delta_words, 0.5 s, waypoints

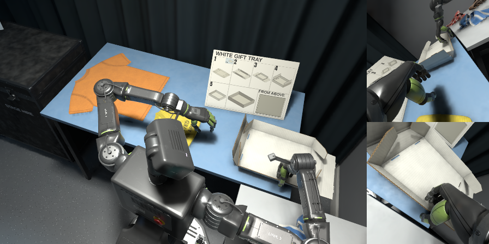R 429 1050 538, -11 95 -29, 28 31 91, 38, tips 15 21 124, 21 73 125, 4 73 125, -12 74 122, -28 76 109. L 114 987 757, 31 95 -2, -95 31 9, 42, tips 15 -19 125, 21 -75 125, 4 -75 125, -12 -76 122, -28 -78 109. Base. Camera 1892, 1 78 63, 100 -1 0

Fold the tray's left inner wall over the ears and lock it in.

R right 3 down 10 away 1 tipnear 4 tipleft 1 open 1t500499500i500500500m500500500r500499500l500499501 L right 0 close 1t500500500i500500500m500500500r500500500l500500500 B500500500
